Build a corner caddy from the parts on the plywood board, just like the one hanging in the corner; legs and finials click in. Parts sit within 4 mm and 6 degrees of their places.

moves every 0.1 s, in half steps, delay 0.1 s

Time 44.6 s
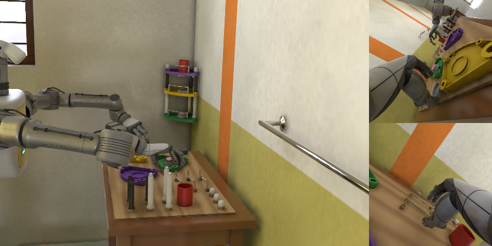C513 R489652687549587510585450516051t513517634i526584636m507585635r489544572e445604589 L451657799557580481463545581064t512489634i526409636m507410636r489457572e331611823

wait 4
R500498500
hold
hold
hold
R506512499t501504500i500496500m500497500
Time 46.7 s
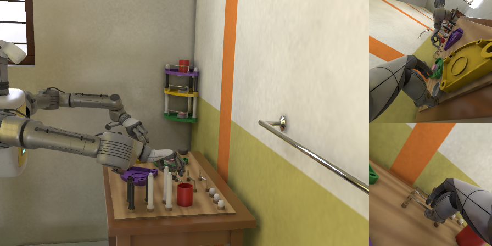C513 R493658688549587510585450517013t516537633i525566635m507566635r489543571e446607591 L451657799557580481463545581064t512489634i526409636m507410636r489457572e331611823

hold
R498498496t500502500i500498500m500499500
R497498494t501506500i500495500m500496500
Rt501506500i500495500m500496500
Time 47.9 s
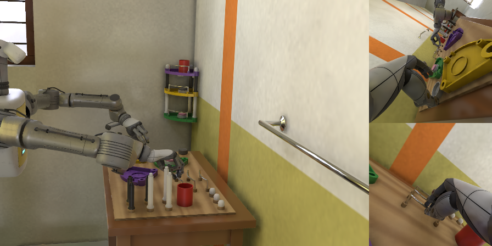C513 R493658687549587510585450517002t517542634i526559636m507560635r489544569e445607591 L451657799557580481463545581064t512489634i526409636m507410636r489457572e331611823

R498488498t501514495i498492497m499494497r500500497
R498486498t501514495r500500497
R498486498t501514495r500501497
R498486498t501514495r500501497
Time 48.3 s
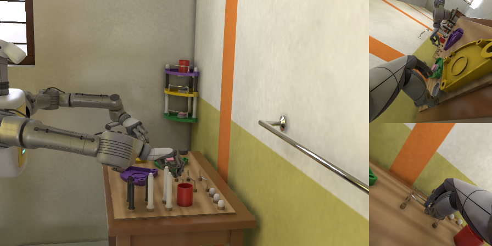C513 R493656687549587510585450517001t517542634i526559636m506560635r489544565e445606591 L451657799557580481463545581064t512489634i526409636m507410636r489457572e331611823

R498484498t501514495r500501497
R498476498t501514495r500501497
R496464500500498498500t501514495e502474502
R487446513500494498500t501514495r500501498
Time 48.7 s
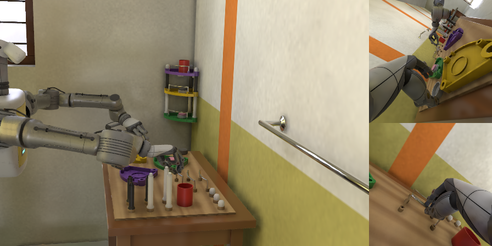C513 R493652688549587510585450517001t517542634i526560636m506560635r489545561e445605590 L451657799557580481463545581064t512489634i526409636m507410636r489457572e331611823

R473430531500488500500t501514495r500501499
R455434553500484500500t501514495e507464527
R440448570500482500500t501514495e509472547
R432468583500480500500t501514495e510480561
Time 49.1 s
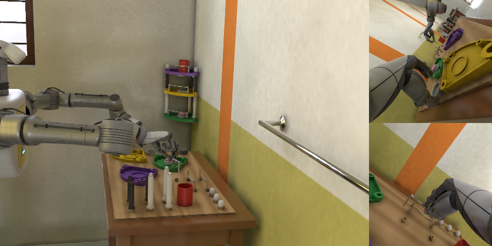C513 R486640696549586514583449524001t517542634i526559636m506560635r489546560e446597593 L451657799557580481463545581064t512489634i526409636m507410636r489457572e331611823

R430478587500476500500t501514495
R430490587500474500500t501513495
R430492587500474502500t501513495e506502562
R428492587500474500500t500513495e502498568
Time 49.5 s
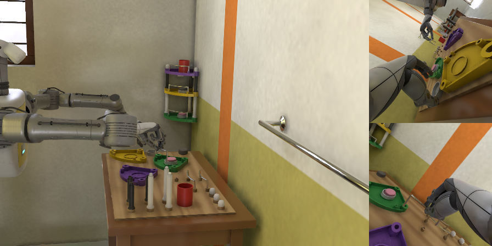C513 R472636715545586522578450538001t517542634i526559636m506560635r489546560e448595605 L451657799557580481463545581064t512489634i526409636m507410636r489457572e331611823

R428492587502472500500t500514495e498498566
R428494587502472500500t500514496e498498564
R430492585502472500500t500514496e496500563
R430490587500472500500t500514495e494500565
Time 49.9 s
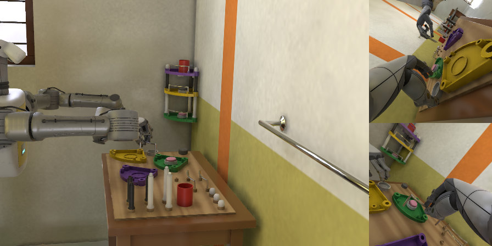C513 R457635734541586530569450552001t517542634i526559636m506560635r489546560e448594619 L451657799557580481463545581064t512489634i526409636m507410636r489457572e331611823

R430492587500474502500t500514495e492502567
R430494587502476500500t500514495e489504571
R430502587502476500500t500514495e483506574
R432518583502478500500t500514495e483522572
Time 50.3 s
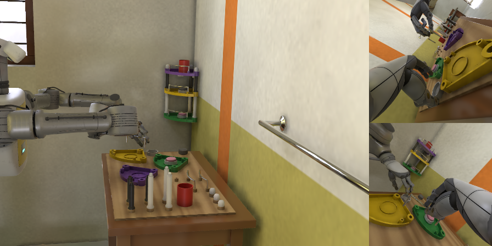C513 R442634752534587536558450564001t517542634i526559636m506560635r489546560e446593634 L451657799557580481463545581064t512489634i526409636m507410636r489457572e331610823

R437532578502480500500t500514495e479530570
R453550559502484500500t500514495
R469562535502488500500t500514495
R485556513502492502500t500513495
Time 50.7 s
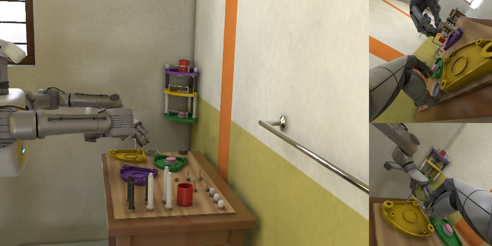C513 R431643767530587540550450571001t517542634i526559636m506560635r489546560e442598648 L451657800557580481463545581064t512489634i526409636m507410636r489457572e331611823

R496538502t500513495
R500518498t500514495
Rt500514495
Rt500514495
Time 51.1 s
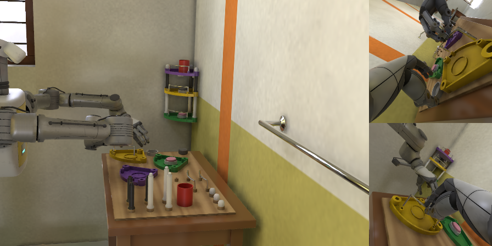C513 R430650769528587542548450572001t517542634i526559636m506560635r489546560e441606649 L451657799557580481463545581064t512489634i526409636m507410636r489457572e331611823

R500498496t500514495
Rt500514495e500494502
Rt500514495i498491497
Rt499514495
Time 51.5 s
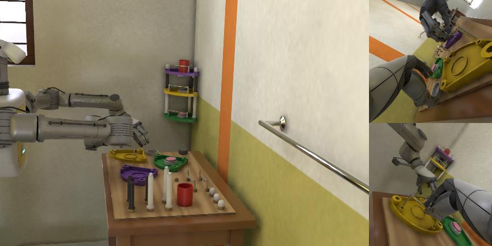C513 R430650769528587542548450572001t517542634i526559636m506560635r489546560e441606649 L451658799557580481463545581064t512489634i526409636m507410636r489457572e331611823

Rt499514495
Rt499514495
Rt499514495
Rt499514495
Rt499514495
Rt499514495
R498500496506500497500t499514495
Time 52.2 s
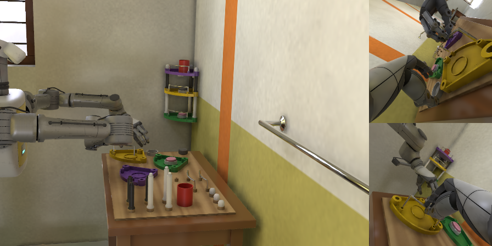C513 R430650769528587542548450572001t517542634i526559636m506560635r489546560e441605649 L451657799557580481463545581064t512489634i526409636m507410636r489457572e331611823

R497500494510498497500t499514495
R497506494508498499500t499514495
R500508496t499514495
R498510498502500500500t499513495
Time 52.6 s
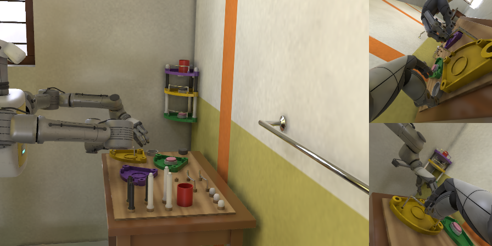C513 R430651768528584546547446570001t517542634i526559636m506560635r489546560e441609647 L451657799557580481463545581064t512489634i526409636m507410636r489457572e331611823

R498506498t499513495
R498504498t499514495m500495498
R500502498t499514495
R498504498t499514495
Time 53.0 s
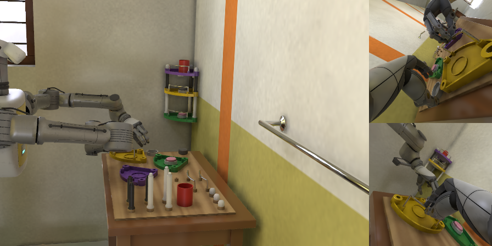C513 R430653768528584546547446570001t517542634i525559636m507560635r489546560e441611647 L451657799557580481463545581064t512489634i526409636m507410636r489457572e331611823

R498506498t499514496
R500508498t499514496
R500510498t499514495
R498510496t499514495
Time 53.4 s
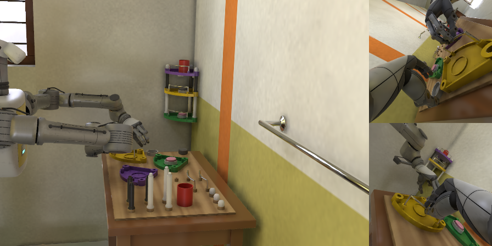C513 R430654768528584546547446570001t517542635i526559636m507560635r489546560e440612647 L451657799557580481463545581064t512489634i526409636m507410636r489457572e331611823

R498510496t499514495
R498506498t498514495
R498504498t498514495e498498504
R498500498t498514495
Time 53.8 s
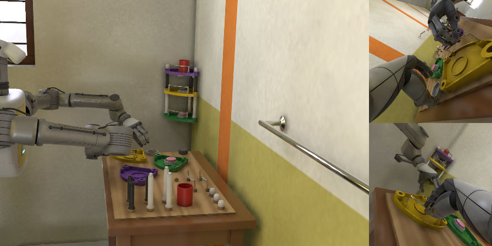C513 R430657768528584546547446570001t517542635i526559636m507560635r489546560e440614647 L451657799557580481463545581064t512489634i526409636m507410636r489457572e331611823

Rt498514495
Rt498514495
Rt498514495
Rt498514495
Rt498514495
Rt498514495
Rt498514495
Rt499510496i499494497m500496498
Rt499503499i500498499m500499499
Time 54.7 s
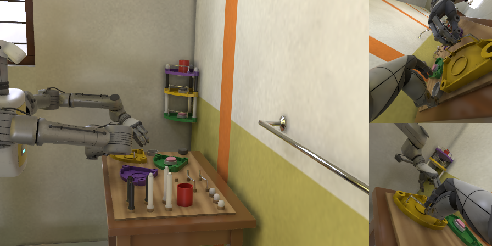C513 R430657768528584546547446570001t517542635i526559636m507560635r489546560e440614647 L451657799557580481463545581064t512489634i526409636m507410636r489457572e331611823

Rt500499500i500501500m500501500
hold
Ri500501500m500501500
Rt500499500i500501500m500501500
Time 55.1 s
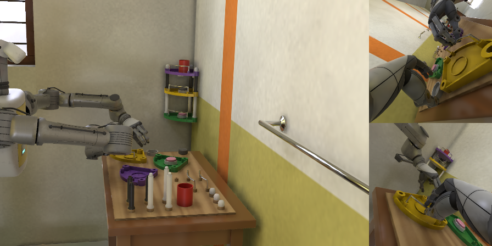C513 R430657768528584546547446570004t517540635i526560636m507561635r489546560e440614647 L451657799557580481463545581064t512489634i526409636m507410636r489457572e331611823

Rt500497500i500503500m500503500
Rt499494500i499507500m500507500r500499503
Rt499494500i500507500m500507500r500498506
Rm500504501r500497507
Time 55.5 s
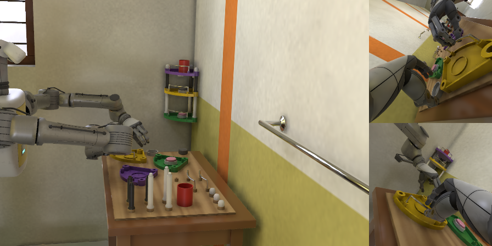C513 R430657768528584546547446570014t516536635i525566636m507566635r489545562e440614647 L451657799557580481463545581064t512489634i526409636m507410636r489457572e331611823

Rr500499506
Rr500500505
Rr500500503
hold
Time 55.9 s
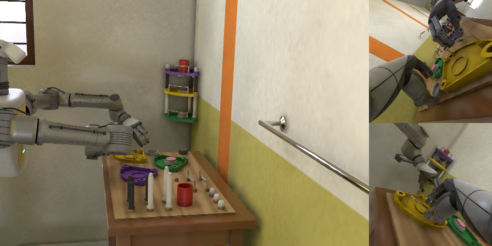C513 R430657768528584546547446570019t516533635i526569636m507569636r489544570e440614647 L451657799557580481463545581064t512489634i526409636m507410636r489457572e331611823

Rr500500501
R495490494
R493482489
R493476489
R495476490
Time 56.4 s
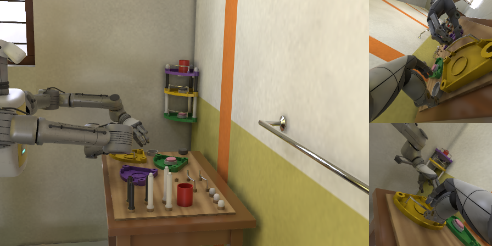C513 R429655767528584546547446570019t516533635i526569636m507569636r489544571e441613647 L451657799557580481463545581064t512489634i526409636m507410636r489457572e331611823

R497484494
hold
hold
Re500488504
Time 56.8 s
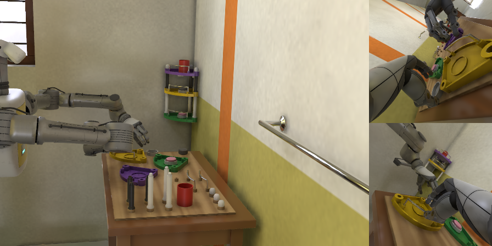C513 R429652766528584546547446570019t516533635i526569636m507569636r489544571e441611646 L451657799557580481463545581064t512489634i526409636m507410636r489457572e331611823

R498496498e501458512
R498496498e500428518
Re494410527
Re489410529
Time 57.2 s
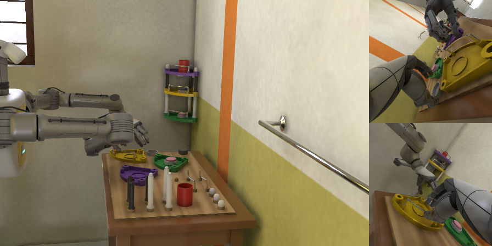C513 R428652767528584547547445569019t516533635i526569636m507569636r489544571e441603648 L451657799557580481463545581064t512489634i526409636m507410636r489457572e331611823

Re481410534
Re477414534
Re482440524
hold
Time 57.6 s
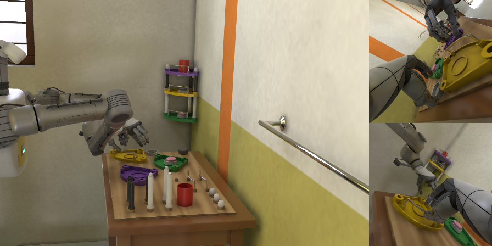C513 R428652767528584547547445569019t516533635i526569636m507569636r489544571e438585654 L451657799557580481463546581064t512489634i526409636m507410636r489457572e331611823

hold
hold
hold
R500482498500502500500 L498484498
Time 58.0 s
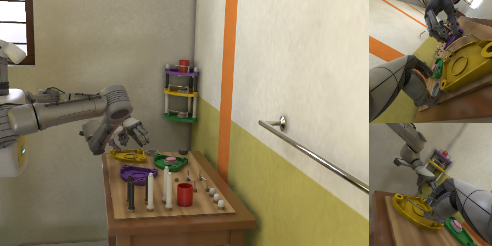C513 R429652766528584546547446570019t516533635i526569636m507569636r489544571e437582655 L451657799557580481463545581064t512489634i526409636m507410636r489457572e331611823

R501466494e496472498 L499468494500502498500
R512444481500506500500e497452486 L504448480498504498500
R527432465500512500500e501444470 L510436461498506496500
R550436439498516500500e507444447 L523440427497508494500
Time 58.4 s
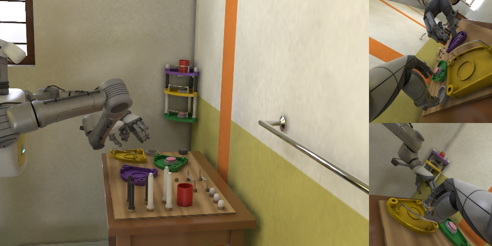C513 R430644764530584545550446568019t516533635i526569636m507569636r489544571e437576654 L452650797557579479465547581064t512489634i526409636m507410636r489457572e331608823

R570450417498520500500e513452430 L535454400495512492500
R585468403498524500500e515464424 L541476382493514491500
R589484401498528500500e515478426 L541490380491514489500
R587494401498530500500e513488430 L541502378491514491500
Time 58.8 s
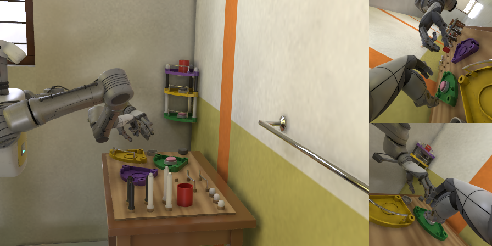C513 R446635747536585540559447560019t516533635i526569636m507569636r489544571e439566640 L460643776560575472475551582064t512489634i526409636m507410636r489457572e338609823

R587494399498532500500e510488433 L541504378491516491500
R591494397496532500500e506488435 L540504376491514491500
R591496399496532500500e504492437 L539504380493512491500
R589496399498532500500e502494442 L536506394493510493500
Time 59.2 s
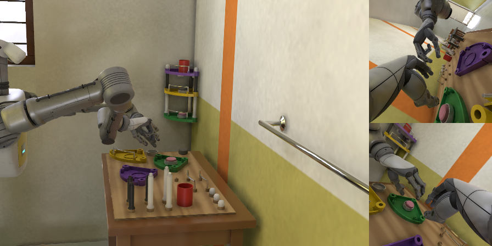C513 R465634727543585530571448547019t516533635i526569636m507569636r489544571e441563625 L469643751560570461486557581064t512489634i526409636m507410636r489457572e352618819

R589496399498532500500e501496444 L530510413495508494500
R589496401498530500500e501498444 L518514440498504496500
R589502401498530500500e501504446 L509516467498502498500
R585518403498526500500e503516451 L501510486
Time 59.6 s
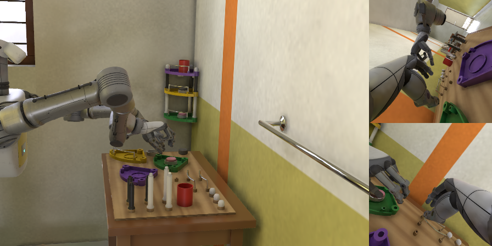C513 R484634706547586519580449531019t516533635i526569636m507569636r489544571e442561611 L475646735560567456492560580064t512489634i526409636m507410636r489457572e364623814

R578538410498524500500e508532461
R556560434498518500500e514548483 L500498498
R534572461500514500500e516554504 L500498498
R521562484e515550513
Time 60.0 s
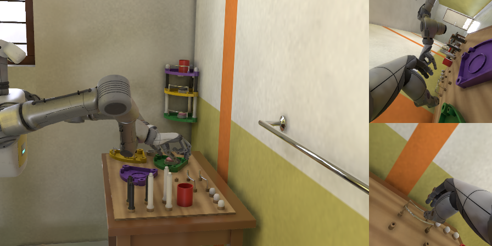C513 R499644690549587511585450519019t516533635i526569636m507569636r489544571e443566603 L475647734560566456492560580064t512489634i526409636m507410636r489457572e365625813

R514538497
R506518499
hold
R500500498
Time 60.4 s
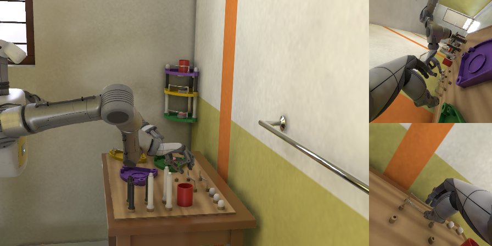C513 R502651689549586510585450517019t516533635i526569636m507569636r489544571e445573604 L475647734560566456492560579064t512489634i526409636m507410636r489457572e365625813

hold
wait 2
R506510501i500499500
R512522503
R514528503
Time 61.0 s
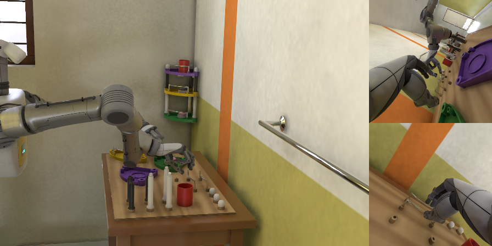C513 R502652689550586510585449517019t516533635i526568636m507569636r489544571e445575605 L475647734560566456492560579064t512489634i526409636m507410636r489457572e365625813

R512524503500500500500
R506516501
R504506500
Re501502508
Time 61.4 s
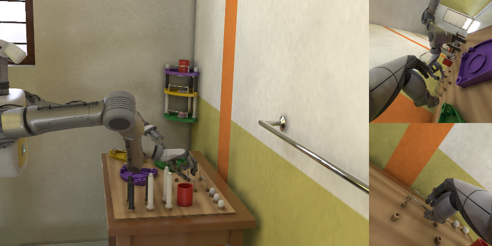C513 R505658690549587510585450517019t516533635i526568636m507569636r489544571e446579606 L475647734560566456492560579064t512489634i526409636m507410636r489457572e365625813

R500500498
hold
hold
hold
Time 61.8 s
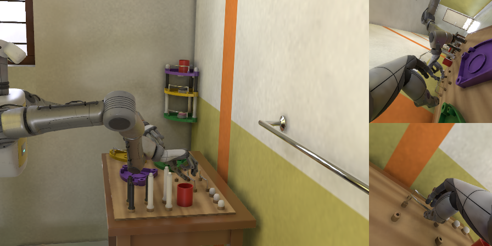C513 R506658690549586510585450517019t516533635i526568636m507569636r489544571e446579607 L475647734560566456492560579064t512489634i526409636m507410636r489457572e365625813

Rt501505500i500495500m500495500
Rt501506500i500494500m500494500
Rt501506500i500493500m500493500
Rt501506499i500493499m500493499
Rt501505499i500493499m500493499
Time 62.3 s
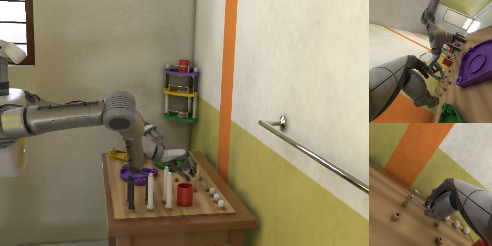C513 R506658690549586510585450517006t517539635i526561636m507561636r489544571e446579607 L475647734560566456492560579064t512489634i526409636m507410636r489457572e365625813

Rt500502499i499498499m500499499
Rt501507498i499497499m500498499r500500499
Rt501513495i498495498m499496497r500500497
Rt502515495i498493498m499494497
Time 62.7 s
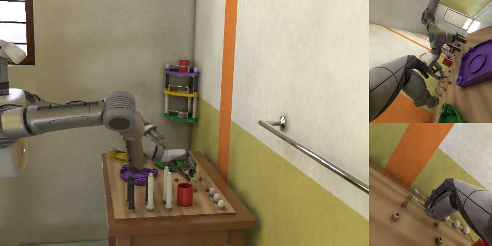C513 R506658690549586510585450517003t517540634i526559636m507559636r489544571e446579607 L475647734560566456492560579064t512489634i526409636m507410636r489457572e365625813

Rt501514495i498493497r500500497
Rt501513496m500493497r500500497
Rt501513496r500500497
Rt501514495r500500497
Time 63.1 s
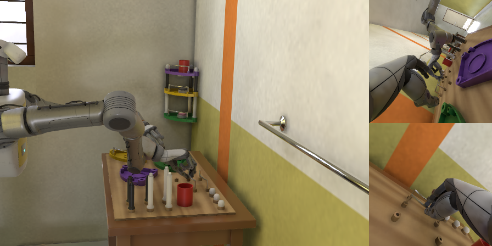C513 R506658690549586510585450517001t517541634i525559635m507559635r489544566e446579607 L475647734560566456492560579064t512489634i526409636m507410636r489457572e365625813

Rt501514495m499494497r500501497
Rt501514495r500501497
Rt501514495r500501497
Rt501513495
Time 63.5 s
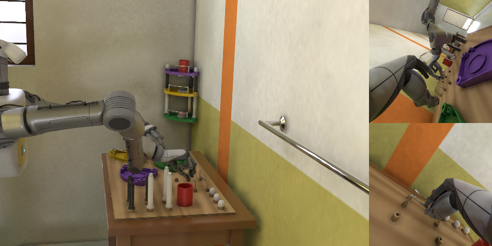C513 R506658690549586510585450517001t517541634i525559635m506559635r489545563e446579607 L475647734560566456492560579064t512489634i526409636m507410636r489457572e365625813

Rt500513495r500501498
R498494498t500513495r500502499
R498490498t500514495
R498488498t500514495
R498488498t500514495
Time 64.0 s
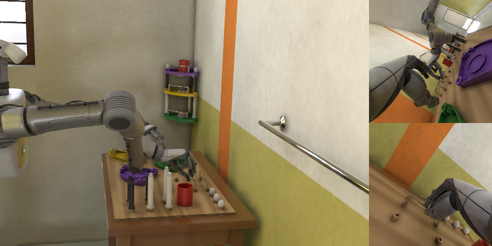C513 R506657690549586510585450517001t517541634i525559635m506559635r489547560e446579607 L475647734560566456492560579064t512489634i526409636m507410636r489457572e365625813

R500488498t500513495
R500486496t500513495
R498482496t500513495
R496476498t500513496
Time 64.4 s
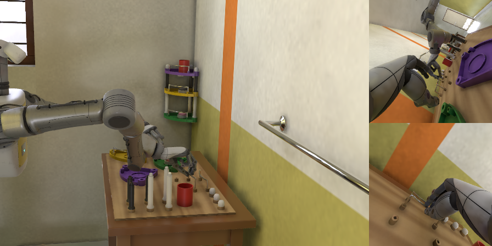C513 R506655690549586510585450517001t517541634i525559635m506559635r489547560e446577606 L475647734560566456492560579064t512489634i526409636m507410636r489457572e365625813

R486466501t500513496e494474503
R467452507500498500500t499513496e490460501
R439448514500494500500t499514496e490460497
R415458518500490500500t499514495e490466501
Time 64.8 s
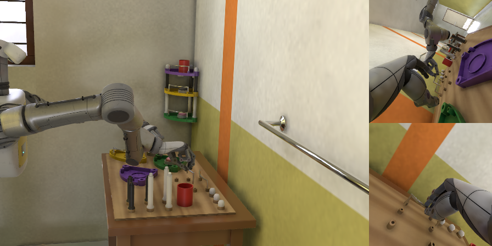C513 R503649691549586510585450517001t517541634i525559635m506558635r489547560e445572605 L475647734560566456492560579064t512489634i526409636m507410636r489457572e365625813

R400472522500488500500t499514495e493474509
R394486524498488500500t499513495e496484518
R392490526498488500500t499513495e498488524
R392492526500486502500t499513495e497490530
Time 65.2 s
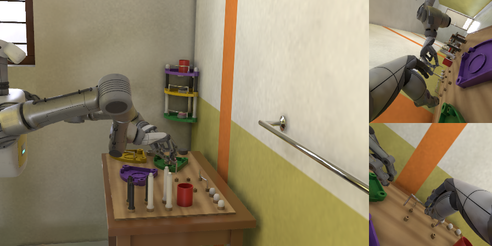C513 R484642695549586514583449524001t517541634i525559635m506559635r489547560e443566606 L475647734560566456492560579064t512489634i526409636m507410636r489457572e365625813

R392492524500486502500t499513495e497488532
R390492525500486502500t499513496e498494538
R392494526498488500500t499513496e501500548
R392502526498488500500t498513496e500506558
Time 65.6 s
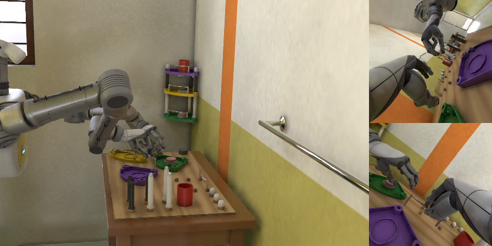C513 R461641701547586519580450532001t517541634i525559635m506558635r489547560e442563613 L475647734560566456492560579064t512489634i526409636m507410636r489457572e365625813

R406518523500490500500t498513495e502518562
R427536517500492500500t498513495e505534558
R455542510t498513495e508540543
R478538502500498502500t498513496m500495498e508536521
